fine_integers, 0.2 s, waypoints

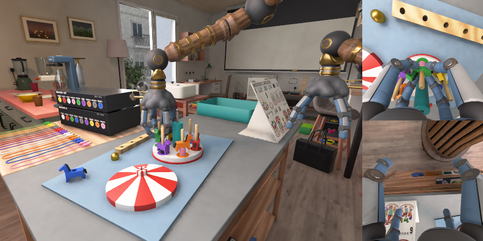R 408 11 130, 0 0 -100, 0 100 0, 195, tips 0 -110 179, 109 0 179, 0 109 179, -109 0 179. L 469 613 82, 0 0 -100, 87 50 0, 31, tips 0 26 178, 27 1 178, -1 -24 178, -25 -1 178. Base. Camera -259 548 346, 96 -3 -28, -3 -100 0
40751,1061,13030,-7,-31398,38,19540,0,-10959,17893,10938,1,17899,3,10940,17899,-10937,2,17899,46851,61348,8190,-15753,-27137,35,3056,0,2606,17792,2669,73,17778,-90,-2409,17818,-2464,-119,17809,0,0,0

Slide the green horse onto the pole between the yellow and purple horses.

40737,1045,13045,-17,-31409,23,19540,0,-10956,17894,10936,1,17900,3,10936,17900,-10935,2,17900,46867,61360,8264,-15843,-27135,77,3206,0,2725,17794,2782,90,17768,-98,-2519,17820,-2565,-124,17811,-52,30,1
